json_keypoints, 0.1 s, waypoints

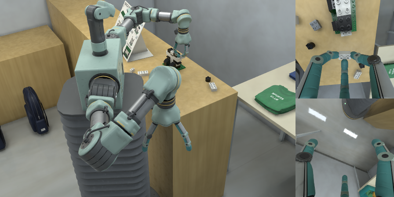R 277 -441 1291, 0 0 -100, 89 46 0, 142, tips 0 -82 147, 71 41 147, -71 41 147. L 431 485 1086, 0 0 -100, 62 79 0, 19, tips 0 24 146, 20 -12 147, -4 -3 139. Base. Camera 240 -1233 2048, -2 80 -59, 100 -2 -5
{"right": {"points": [277.3, -441.4, 1411.3, 205.6, -478.5, 1291.1, 349.3, -403.4, 1291.6], "thumb": [0.0, -81.8, 146.7], "index": [70.7, 40.8, 146.7], "middle": [-70.7, 40.8, 146.7]}, "left": {"points": [431.1, 484.9, 1206.4, 443.5, 499.9, 1086.4, 419.5, 469.2, 1086.4], "thumb": [0.0, 23.7, 146.3], "index": [20.4, -12.3, 146.5], "middle": [-4.0, -2.8, 138.8]}, "base": [0.0, 0.0, 0.000]}

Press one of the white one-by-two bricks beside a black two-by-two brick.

{"right": {"points": [276.7, -441.8, 1411.2, 206.3, -479.7, 1290.4, 349.0, -402.8, 1292.0]}, "left": {"points": [417.4, 535.5, 1209.1, 423.1, 545.7, 1089.1, 411.0, 525.1, 1089.1], "thumb": [0.0, 7.4, 139.5], "index": [6.5, 8.3, 136.1], "middle": [-4.4, -3.9, 138.9]}}
